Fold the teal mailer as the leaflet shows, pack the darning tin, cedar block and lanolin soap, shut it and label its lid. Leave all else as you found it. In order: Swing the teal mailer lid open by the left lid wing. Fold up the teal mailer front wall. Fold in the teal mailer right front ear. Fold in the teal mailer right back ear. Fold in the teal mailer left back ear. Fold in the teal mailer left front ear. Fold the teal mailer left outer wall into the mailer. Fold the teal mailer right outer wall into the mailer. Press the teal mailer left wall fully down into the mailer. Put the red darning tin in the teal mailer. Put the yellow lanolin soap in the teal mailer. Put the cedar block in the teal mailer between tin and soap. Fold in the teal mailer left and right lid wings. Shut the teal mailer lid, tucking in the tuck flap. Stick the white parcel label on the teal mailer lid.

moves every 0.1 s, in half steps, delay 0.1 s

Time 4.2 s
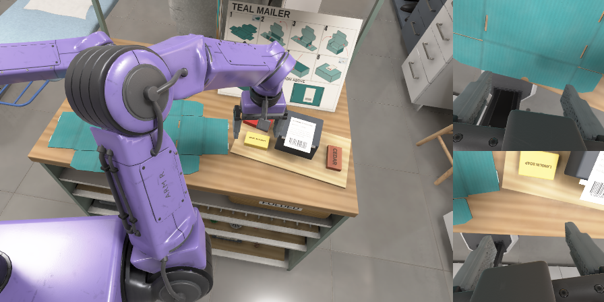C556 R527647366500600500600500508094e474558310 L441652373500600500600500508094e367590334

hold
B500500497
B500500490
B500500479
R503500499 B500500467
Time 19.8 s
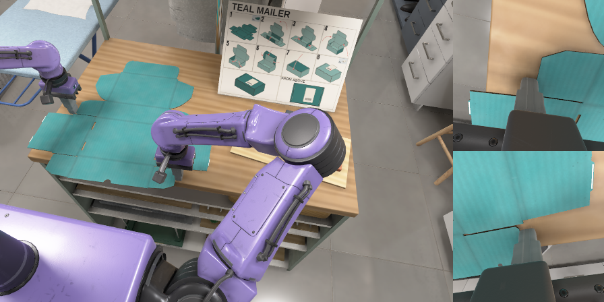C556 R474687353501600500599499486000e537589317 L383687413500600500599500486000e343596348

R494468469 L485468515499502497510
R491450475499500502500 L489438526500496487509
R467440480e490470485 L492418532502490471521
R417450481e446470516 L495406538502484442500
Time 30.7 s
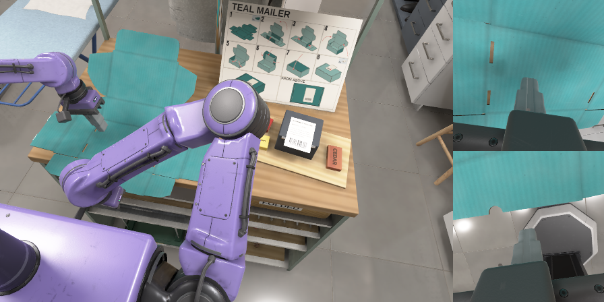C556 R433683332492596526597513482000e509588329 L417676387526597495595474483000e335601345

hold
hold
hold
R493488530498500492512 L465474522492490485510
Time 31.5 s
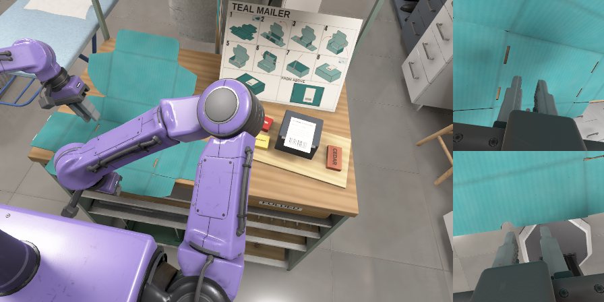C556 R431680341499597525598506481046e507587329 L408668393540591491591459494029e329604341

R491466622554502479530e429468485 L409426576497480446507
R496468622567500481500e423466479 L436440581524488447500
R497474616569500485503e423472479 L458454587551496450506
R501494596556500489500e438490489 L485470592582504453500
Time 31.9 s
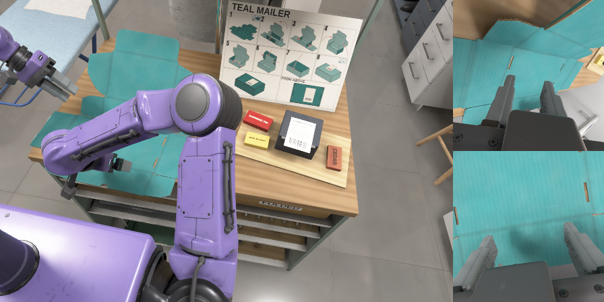C556 R430674362511585552598499480094e494583327 L394657407568573498573432500042e319611333

R503516572538500493500e453508502 L504480595603510455506
R503536545e469522511 L518486594613512458500
R504544527 L528492588614512461500
R502544513 L540504574593506470500
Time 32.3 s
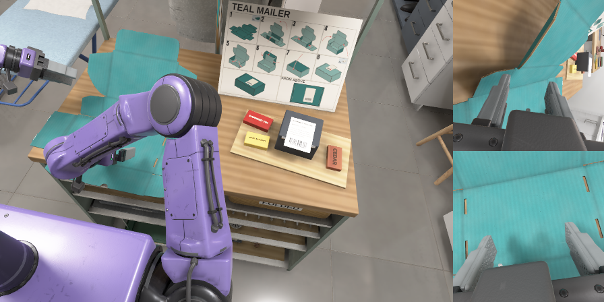C556 R430678371514575565598499480094e488585328 L396654420584548526554428457048e316618330

R503540506 L555518559566504479500
R501538503 L569528541539502487500
R504536502 L577536530518502492492
R502526501 L575536522507502495500
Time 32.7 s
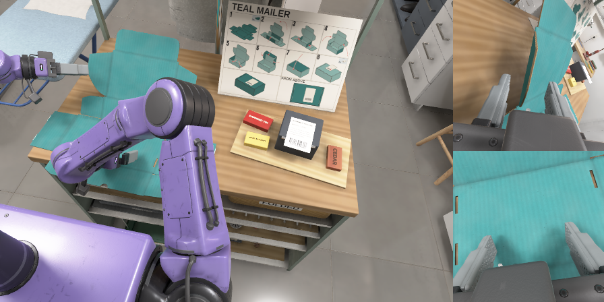C556 R430683372514575565598499480094e487587329 L403656428588531536547438437048e318623333

L564532516501504494485
L544522510501504494500
R502516501498500499500 L524512506501504494486
L509502500504504493500
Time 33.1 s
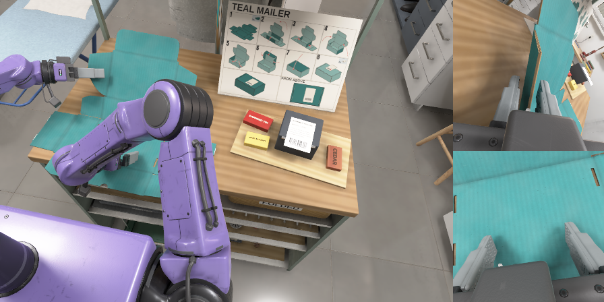C556 R430684372513574566598500480094e486588329 L412660430590527535544438435013e324627339

L500494496506506492500
L497482480518520487500
L492470464532536483500
L488462446546550486500
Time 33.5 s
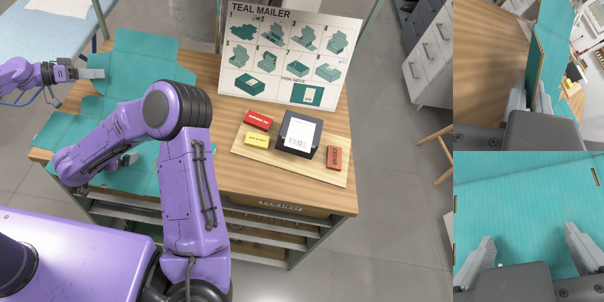C556 R430684372513573567598500480094e485588329 L412659428593521531537439430012e324629339

L485460435554556493500
L483462425559552500500
L483468421564548507500
L483472414568540513497
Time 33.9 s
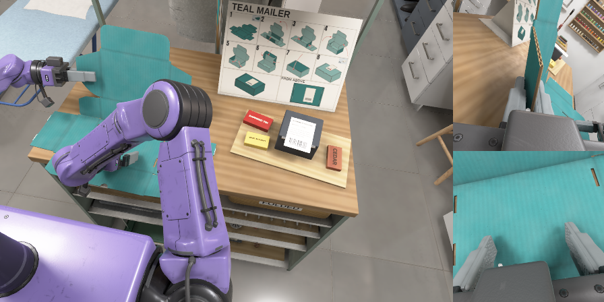C556 R430684372513573567598500480094e485588329 L410653419599512509513461409012e324631338

L484480415568532516509
L489486435552522514500
hold
L499498486513506505500
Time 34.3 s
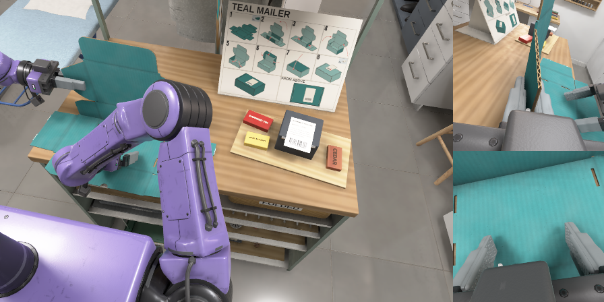C556 R430684372513573567598500480094e485588329 L407650406598519498499495400012e318628332

hold
L502500501502502501500
hold
hold
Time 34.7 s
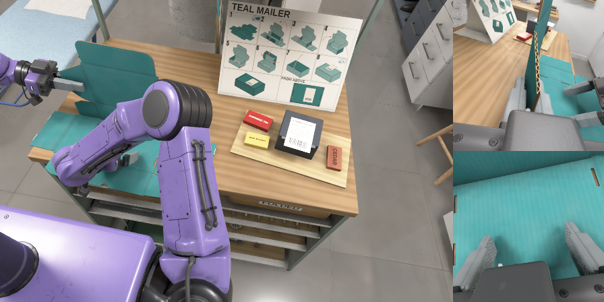C556 R430684372513573567598500480094e485588329 L407649405598520498498497400012e318628332

hold
L495506475524502506500
L490512447547504514500
L485518422568504518500
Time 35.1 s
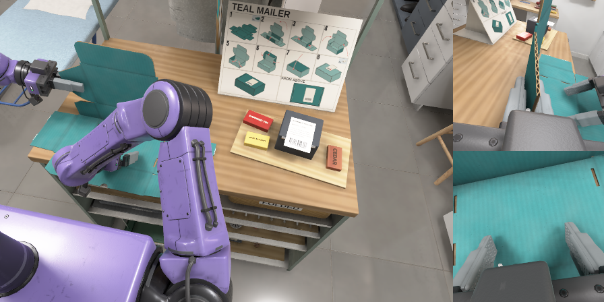C556 R430684372513573567598500480094e485588329 L407650403598522499498505400012e316628329

L483524414575504522500
L483532416574502519500
L485538422573500516500
L487544427572498514500
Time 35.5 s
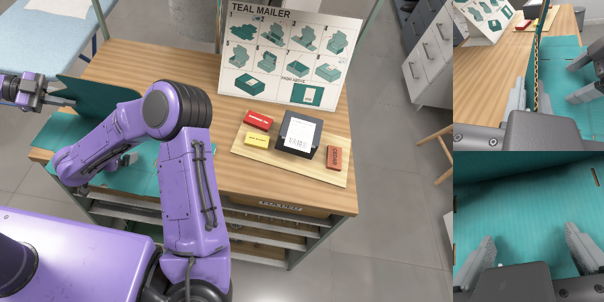C556 R430684372513573567598500480094e485588329 L404653391595530507495539408012e310625318

L488544433568498513500
L492534451549498510500
L495522470531500505500
hold
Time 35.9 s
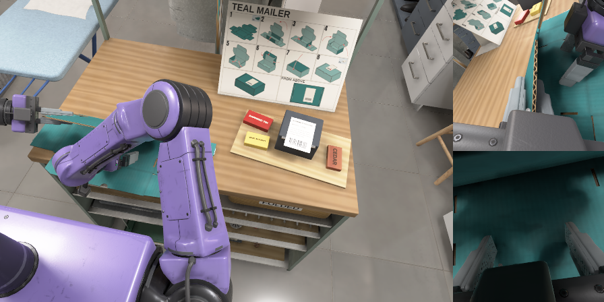C556 R430684372513573567598500480094e485588329 L402659381593531520493567426012e305623303

L500506496
L500504500
hold
L499502502500500500500
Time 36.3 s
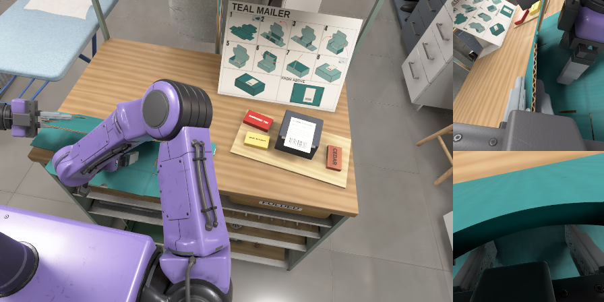C556 R430684372513573567598500480094e485588329 L402660380593530520493569428011e305623302

hold
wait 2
L507482538467506498500
L513462573435510495490
L519448608407512491509e550532640
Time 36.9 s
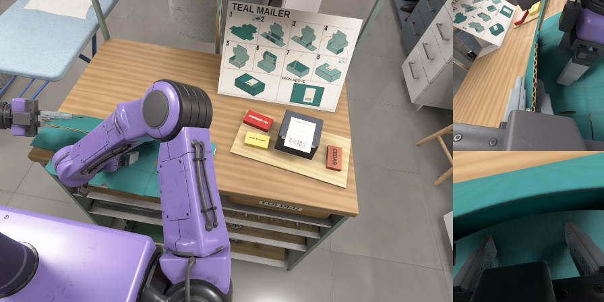C556 R430684372514573567598500480094e485588329 L403657383594531515492561421009e306624307

L523452623393512488503
R502516501 L524468633387506483500
L526478634387500478506
L526496634388488481500
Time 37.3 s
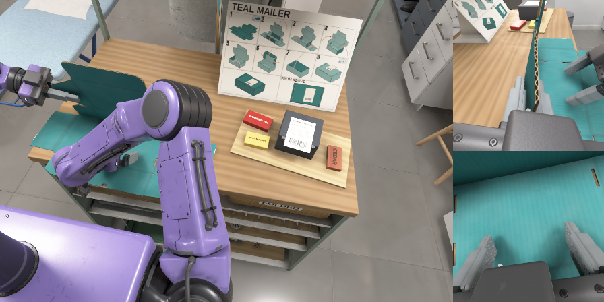C556 R430684372514573567598500480094e485588329 L406651399596528495490517402018e313627325

L523512630390478484524
L508522616404464494500
L482522593421454503505
L445508557449456516500
